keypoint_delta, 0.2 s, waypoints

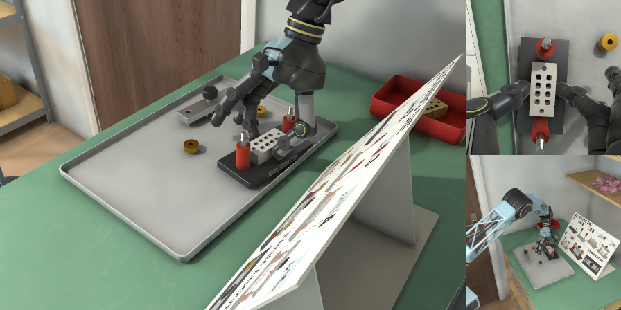R 61 493 655, -27 93 -25, -69 -1 72, 34, tips 0 -30 175, 30 96 176, 0 27 178, -30 95 177. Camera 538, 0 63 78, 100 0 0

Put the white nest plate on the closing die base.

R498474503504500497497500503t500497500i500501500m500503500r500501500
